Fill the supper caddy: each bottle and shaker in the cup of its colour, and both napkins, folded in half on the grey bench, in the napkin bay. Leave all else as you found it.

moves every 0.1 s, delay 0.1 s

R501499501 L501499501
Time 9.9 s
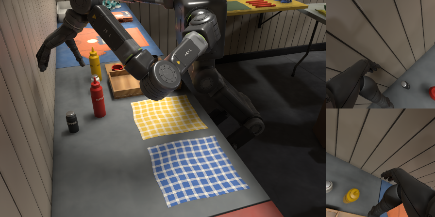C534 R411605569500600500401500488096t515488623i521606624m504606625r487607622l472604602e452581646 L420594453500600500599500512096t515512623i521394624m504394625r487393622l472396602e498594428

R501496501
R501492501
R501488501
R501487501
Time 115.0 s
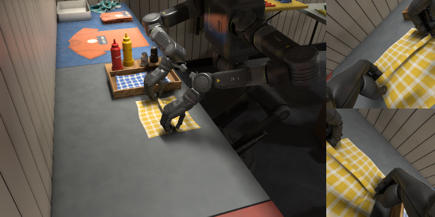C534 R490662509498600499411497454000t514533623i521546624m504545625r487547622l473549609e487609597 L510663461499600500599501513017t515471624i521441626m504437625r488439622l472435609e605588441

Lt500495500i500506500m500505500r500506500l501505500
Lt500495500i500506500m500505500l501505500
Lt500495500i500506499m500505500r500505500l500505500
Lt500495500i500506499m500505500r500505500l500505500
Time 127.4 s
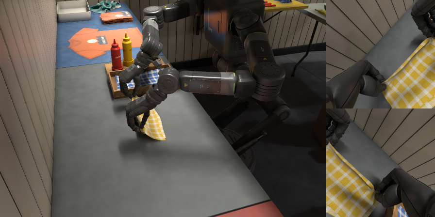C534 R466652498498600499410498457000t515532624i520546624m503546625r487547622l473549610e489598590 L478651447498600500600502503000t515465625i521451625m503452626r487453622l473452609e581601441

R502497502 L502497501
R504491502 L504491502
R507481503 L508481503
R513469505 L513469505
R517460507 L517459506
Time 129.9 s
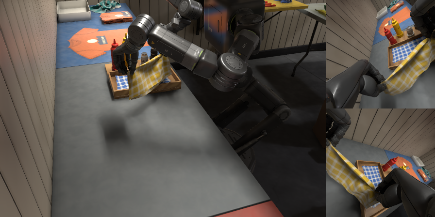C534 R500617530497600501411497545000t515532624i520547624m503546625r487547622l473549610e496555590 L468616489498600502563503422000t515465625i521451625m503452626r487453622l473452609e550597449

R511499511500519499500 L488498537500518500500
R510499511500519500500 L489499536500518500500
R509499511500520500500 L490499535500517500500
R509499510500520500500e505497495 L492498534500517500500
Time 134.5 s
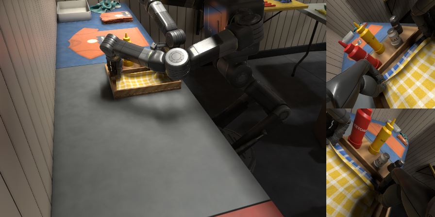C534 R497655567499600502451498587000t515532624i520547624m503546625r487547622l473549610e483572605 L447655552500600502509502400000t515465625i521451625m503452626r487453622l473452609e514612493

hold
L501499500
hold
hold
R501499500 L501499500
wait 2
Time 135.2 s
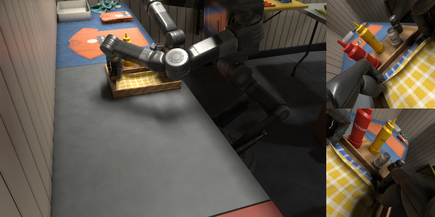C534 R497655567499600502451498587000t515532624i520547624m503546625r487547622l473549610e483572605 L447655551500600502509502400000t515465625i521451625m503452626r487453622l473452609e514612492

R501498500t502511497i500495499m501499499r500502500l499503500 L501498500t501485495i499505498m501502498r500498500l499497500
Rt501502499i501508502m500511501r500511501l496512501 Lt501497498i500493501m500490500r500493500l498492501
R501497500t500491500i501519502m500526503r499521501l498520501 L501497500t500511499i500482501m500476501r499475502l498479501
Rt500486501i501526502m500525501r500523501l500523500 L501497500t500516500i500478501m501478500r499476500l500479500
R500497501t500487501i500520500m501516499r501514499l502515499 L501497500t500516501i500480499m501485499r501482500
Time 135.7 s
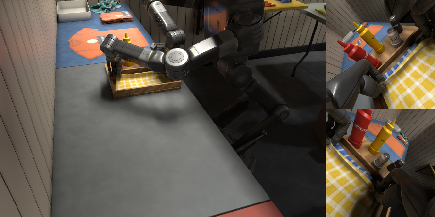C534 R497654567499600502451498587017t515529624i521558627m503564627r487562623l470564611e483572605 L447655551500600502509502400015t515469624i521441627m503436627r487437623l471437610e514612492

R500497501i500512499m501506498r501508499l502507499 L501496501m501493498r501493499l501492499
R501491501t500498500m500502499r500504499l501504499 L501490501t500503500m500497499l501494499
R501483500i500502499 L501483501
R502472498 L501472498
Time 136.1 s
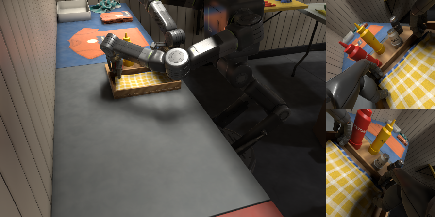C534 R497653567499600502451498587040t515519624i521574626m504574625r488573622l472575609e483571606 L447653551500600502509502400040t515481625i521426626m504426625r487426622l472425609e514612492

R502464496e508472501 L502464495l500499500e498491499
R505461489e513465494 L504460488e500481490
R508461482e512476489 L506461482
R511464473e506499484 L508463472
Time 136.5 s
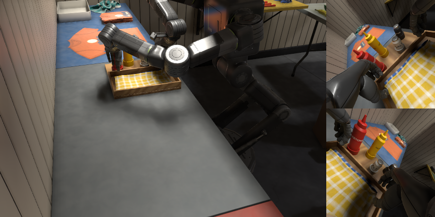C534 R498641565499600502451498587040t515519625i521574625m504574625r487575622l472577609e486562606 L447641549500600502509502400040t515481624i521426626m504426625r487426622l472423609e514607490

R512468469e505507480 L509468468
R512472468 L509471466
R512474470 L508474469
R510479476 L507478476
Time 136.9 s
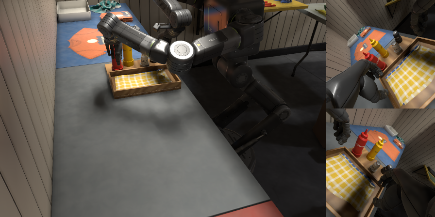C534 R502628553499600502451498587040t515519625i521574625m504574625r487575622l472577609e489560599 L450628537499600502509502400041t515481624i521426626m504426625r487426622l472423609e517600482

R508485484 L506485484
R504492492 L503491492
hold
hold
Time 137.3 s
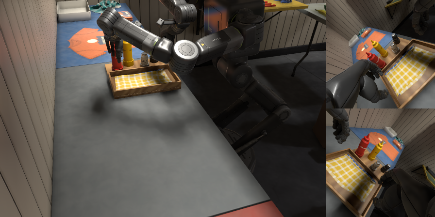C534 R505622546499600502451498587040t515519625i521574625m504574625r487575622l472577609e493558593 L452622529499600502509502400041t515481624i521426626m504426625r487426622l472423609e519598477

hold
hold
hold
hold
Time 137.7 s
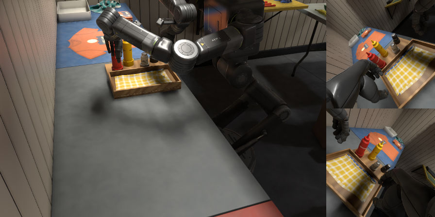C534 R505622546499600502451498587040t515519625i521574625m504574625r487575622l472577609e493558592 L452622529500600502509502400041t515481624i521426626m504426625r487426622l472423609e519598478

R501499502 L501499502
hold
hold
hold
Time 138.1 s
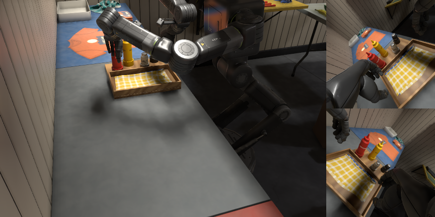C534 R505622546499600502451498587040t515519625i521574625m504574625r487575622l472577609e493558593 L452622529500600502509502400041t515481624i521426626m504426625r487426622l472423609e519598478

hold
hold
hold
hold
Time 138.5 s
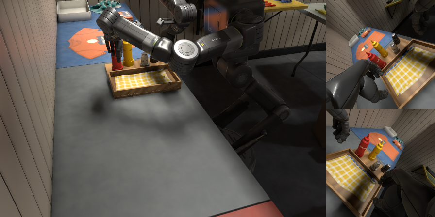C534 R505622546499600502451498587040t515519625i521574625m504574625r487575622l472577609e493558593 L452622529500600502509502400041t515481624i521426626m504426625r487426622l472423609e519598478

done
